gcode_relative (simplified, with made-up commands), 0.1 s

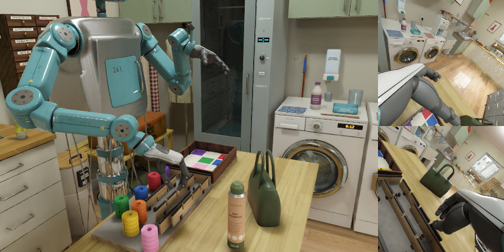R 525 -316 113, 13 5 -99, 93 33 14, 13, tips 15 33 124, 21 61 126, 4 61 126. L 464 165 394, 67 -59 -45, -48 -81 35, 96, tips 15 12 123, 21 -106 124, 4 -106 125. Base. Camera 922 -1004 551, -43 85 -31, 90 44 -2

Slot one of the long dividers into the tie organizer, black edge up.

T1 G91 G1 X-2.1 Y1.9 Z-2.0 A0.0 B0.5 C-1.0 S13.5
